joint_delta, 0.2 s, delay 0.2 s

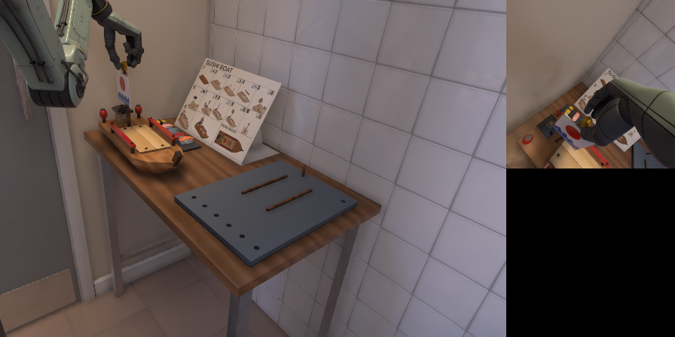R joints -77 29 103 -28 -101 33, 298 583 1115, 4 2 -100, 86 51 5, 28, tips 19 32 149, 31 80 150, 9 80 150, -13 48 79. Torso joints 760. Base. Camera 230 -644 1372, 38 80 -46, 92 -37 10

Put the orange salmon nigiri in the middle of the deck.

R515527519496461478521t501489500i500511500m500512500r500500500 B500500500
